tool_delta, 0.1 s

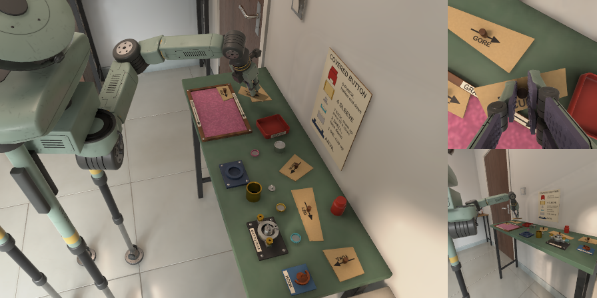R 112 784 1041, 31 90 31, 71 0 -71, 11. Base. Camera 1740, 0 73 68, 100 -1 0

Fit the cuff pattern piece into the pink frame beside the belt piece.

R491489490491500518489
